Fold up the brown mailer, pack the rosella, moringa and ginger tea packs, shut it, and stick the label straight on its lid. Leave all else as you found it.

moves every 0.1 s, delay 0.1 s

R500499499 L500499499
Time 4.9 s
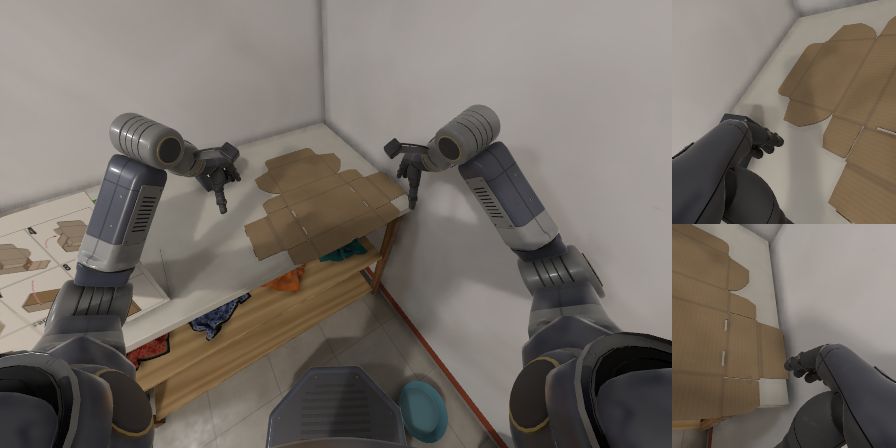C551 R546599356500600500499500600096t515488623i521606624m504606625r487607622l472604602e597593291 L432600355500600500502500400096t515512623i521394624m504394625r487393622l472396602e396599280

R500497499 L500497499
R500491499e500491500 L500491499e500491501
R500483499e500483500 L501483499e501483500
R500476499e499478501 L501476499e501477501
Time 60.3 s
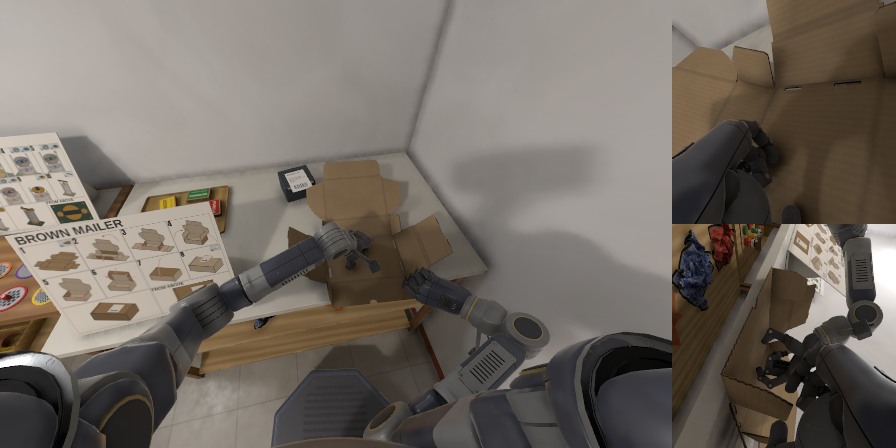C550 R556643317491547588401485498018t517523606i518568608m507544574r490540566l478539560e525632236 L519658340500600500437500423030t516485607i516422608m506456574r490460566l479461559e432619286

Rt501503500i500495500
Rt501504500i500495500
Rt501504500i501495500
Rt500504500i501495500 Lt501501500
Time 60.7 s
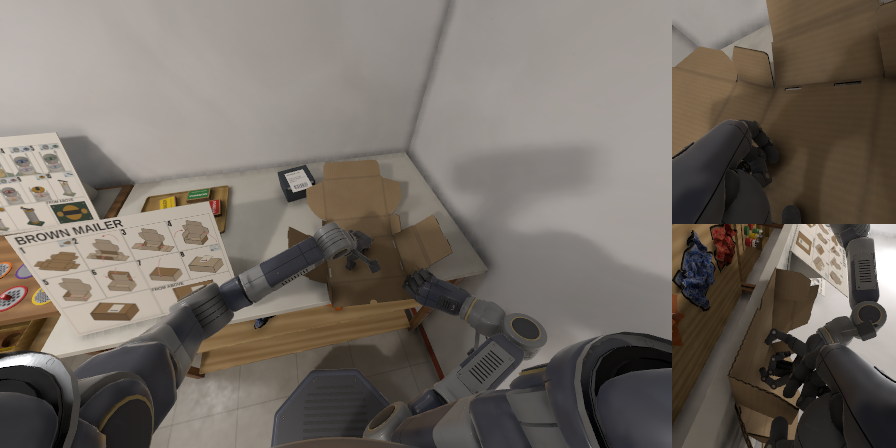C550 R556644317491547588401485498012t517526606i518563608m507544574r490540566l478539560e525632235 L519658340500600500437500423030t516485607i516422608m506456574r490460566l479461559e432619286

Rt500504500i501495500
Rt500504500i500495500
Rt500504500i500495500
Rt500504500i500495500
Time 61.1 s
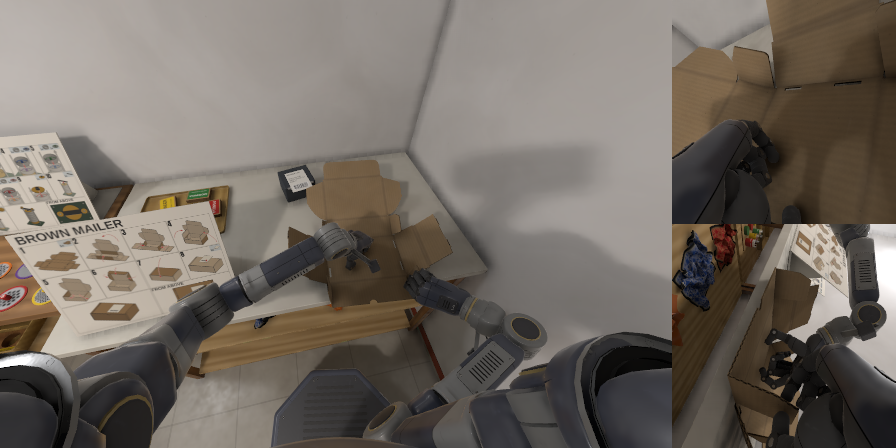C550 R556644317491547588401485498003t517532606i519556608m507544574r490540566l478539560e525632235 L519658340500600500437500423031t516485607i516422608m506456574r490460566l479461559e432619286

Rt500504500
Rt500504500
Rt500504500 Li500499500
Rt501507495i502492494m500500499r500500499l501500499
R500501501t502515490i504484488m500500497r500500497l501500497
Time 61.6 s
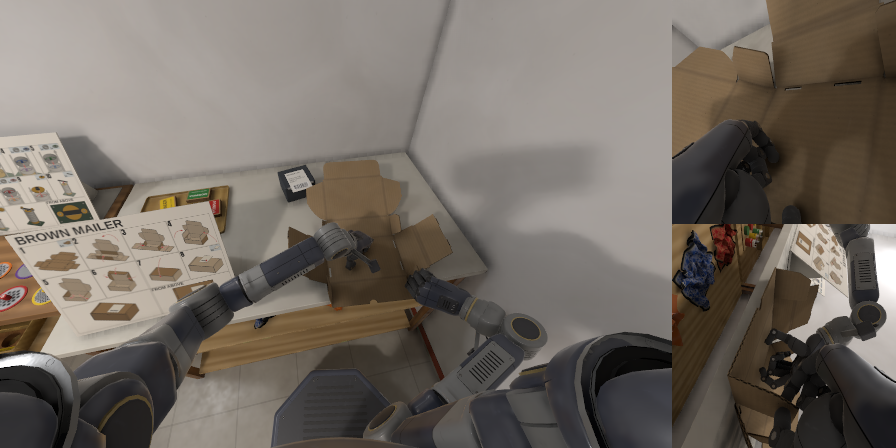C550 R556644317491547588401485498000t517536607i519552609m507544574r490540566l478539560e525632235 L519658340500600500437500423031t516485607i516422608m506456574r490460566l479461559e432619286

Rt503521484i505478482
Rt503519486i505481484m500500497r500500497l501500497
R500499502495501499500t503521485i505480483m500500497r500500497l501500497
R499497507488502498500m500500497
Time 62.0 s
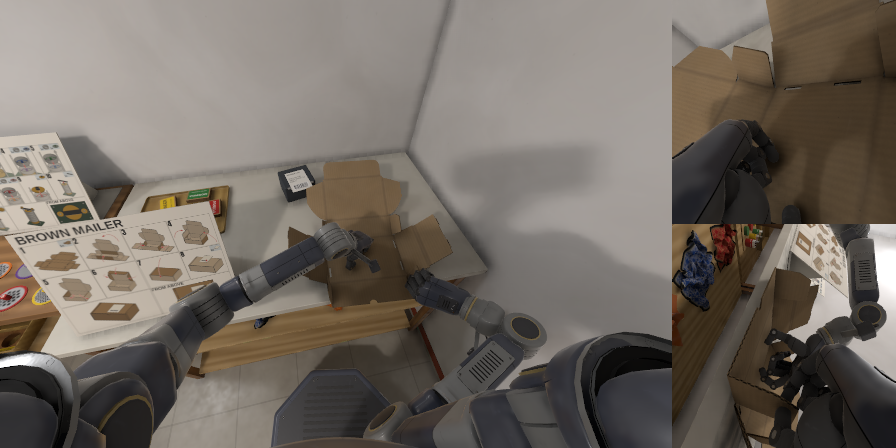C550 R556644317491547588401485498000t518537606i519551608m507544572r490540563l479539557e525632235 L519659340500600500437500423030t516484607i516421607m506456574r490460566l479461559e432619286

R499495511484502497500m500500497r500500497l500500498
R498495511482501497500m500500497l500500498 Lt502501501
R498496512482502497500m500500497r500501497l500500498
R498496513483502497500 Li500500501
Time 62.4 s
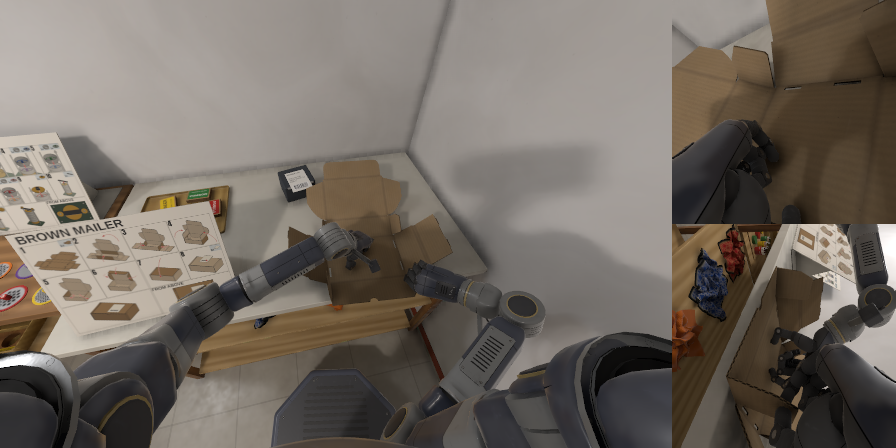C550 R555643319494562578401488502000t518537606i519551608m507544568r490540560l479539554e535635235 L519659340500600500437500423030t516484607i516421607m506456574r490460566l479461559e432619287

R498497513483502497500m500500497l500501499
R497498513482502497500 Lt501502501
R497499513482502497500m500501498r499501499l500501499
R497500513482501497500e552494523 Li499501500
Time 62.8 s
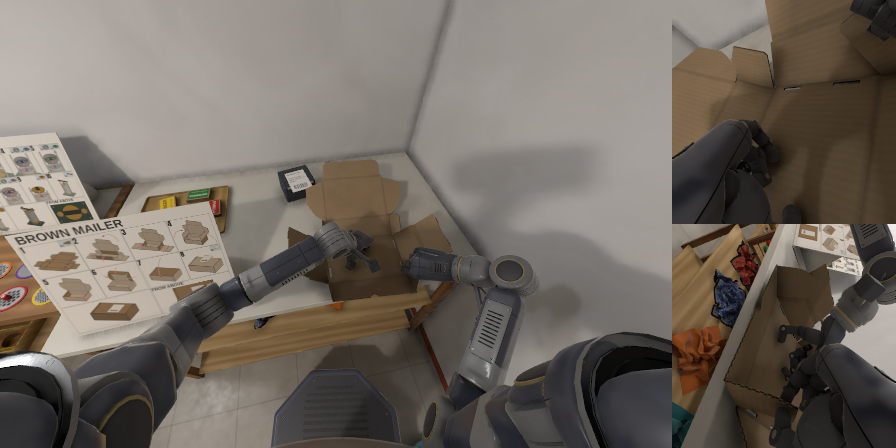C550 R554642324499583556400494506000t518537606i519551607m507544564r490541557l479540552e554637239 L519658341500600500437500423030t516484607i516421607m506456574r490460566l479461559e432619287

R497501513482501497500e549490527
R496503514482502496500r500502499l500501499
R495505517483501496500
R494507519485501496500
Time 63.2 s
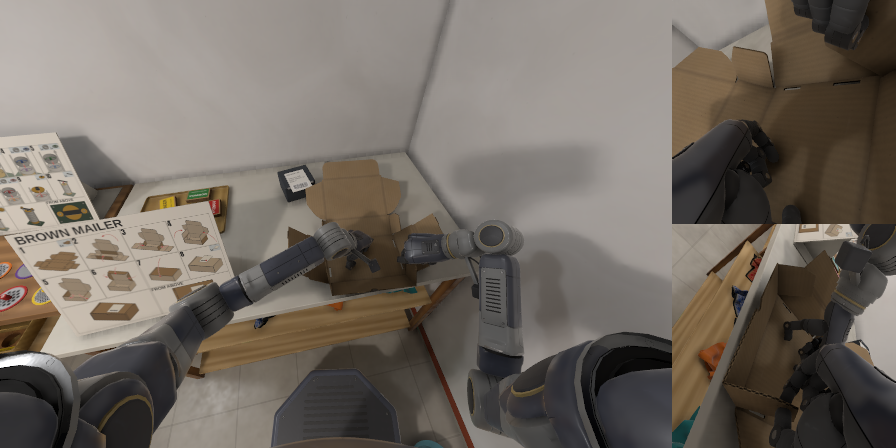C550 R553642329504595531400501508000t518537606i519551607m507545563r490542556l478541551e575632251 L519658341500600500437500423030t516484607i516422607m506456574r490460566l479461559e432619287

R494510520489502496500
R493514520495501496500
R494516518499501497500
R496518514500501497500
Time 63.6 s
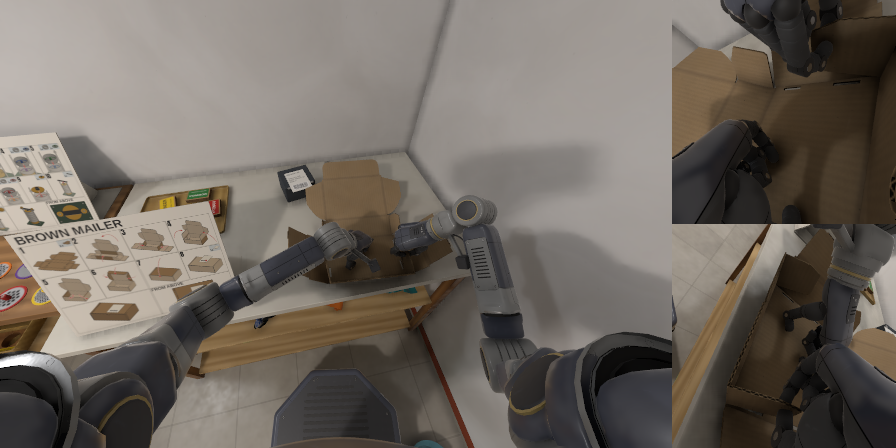C550 R551645335509598515401508509000t516537606i519551607m507545563r490543556l478541551e582626264 L519658340500600500437500422030t516484607i516422607m506456574r490460566l479461559e432619287

R498518509 L498503499500501500500t501502501
R499518504501500499500t507522485i504481486 L495490500500504500500
R499515500 L493472501500506500500i500500501
R500513499 L492457502501507499500t499500500e490484514
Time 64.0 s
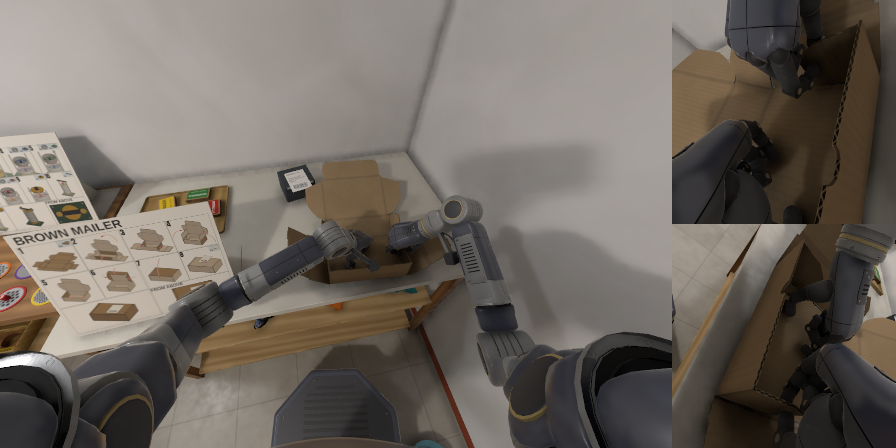C550 R550651340512598515401511509000t514536605i520550605m507545563r490543556l478541551e582626265 L518657340499600499435499424031t517486608i516422608m506456574r490460566l479461559e431618286

R500513499 L490455504500508500500t499499499i500499500e489480517
L487456507500510501500i500500499e489479517
L484463510500512501500e488480513
L477477513501514502500e485484508
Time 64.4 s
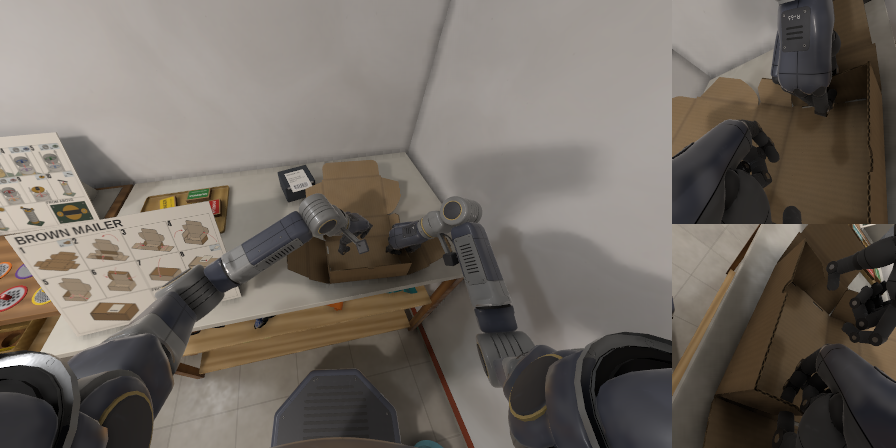C550 R550651341513598516401511510000t514536605i520550604m507545563r490543556l478541551e582626265 L513638342499600501426500433031t516485607i516421608m506456574r490460566l479461559e427610294

L472489516502516503500
L471496518502516504500
L471498519503515504500
L471500519503516504500
